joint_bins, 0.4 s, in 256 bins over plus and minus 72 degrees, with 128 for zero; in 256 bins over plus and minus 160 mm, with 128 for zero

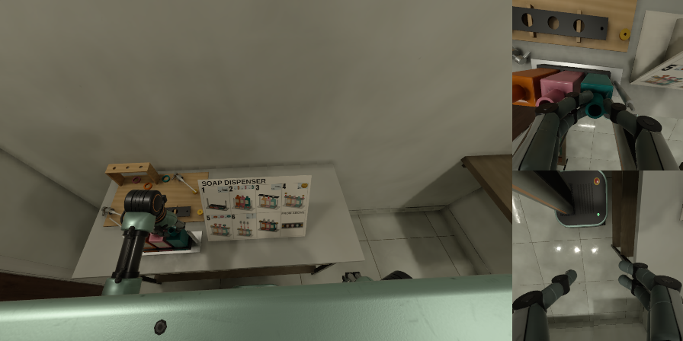R joints -58 31 134 17 -72 22, 128 -303 957, 0 0 -100, 100 0 0, 59, tips 0 -39 145, 12 38 146, -12 38 146. L joints -9 11 110 10 -101 97, 362 289 962, -1 2 -100, 6 -100 -2, 14, tips 0 15 145, 12 -14 146, -12 -18 146. Torso joints 935. Base. Camera 122 -4 1685, 56 -3 -83, -5 -100 0

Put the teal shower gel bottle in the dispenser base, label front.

128 128 128 128 128 128 122 128 128 128 128 128 128 128 128 128 128 128 128 128 128 128 38 128 148 137 128 112 134 128 110 135 128 128 128 128
